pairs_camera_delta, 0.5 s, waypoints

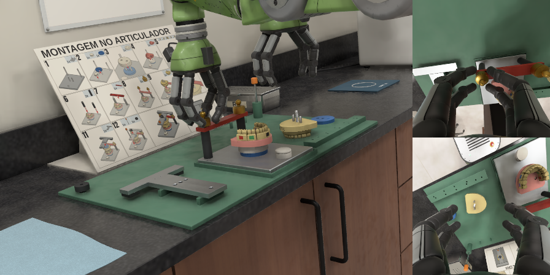R 171 -132 1139, 13 96 25, -88 22 -41, 84, tips 18 -50 147, 18 50 147, -18 50 147, -18 -50 147. L -7 -39 1046, 13 96 24, 78 -25 58, 17, tips 19 17 147, 18 -16 147, -18 -16 147, -18 16 146. Base. Camera 327, -13 -96 -25

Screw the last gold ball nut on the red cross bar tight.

R: position x=+0 y=+0 z=+0 grip=+1 thumb thumb_x=+0 thumb_y=+0 thumb_z=+0 index index_x=+0 index_y=+0 index_z=+0 middle middle_x=+0 middle_y=+0 middle_z=+0 ring ring_x=+0 ring_y=+0 ring_z=+0 | L: position x=+0 y=+0 z=+0 rotation rx=-8.1 ry=-61.4 rz=-15.5 grip=-1 thumb thumb_x=+0 thumb_y=+0 thumb_z=+0 index index_x=+0 index_y=+0 index_z=+0 middle middle_x=+0 middle_y=+0 middle_z=+0 ring ring_x=+0 ring_y=+0 ring_z=+0 | base forward=+0 left=+0 turn_left=+0.0
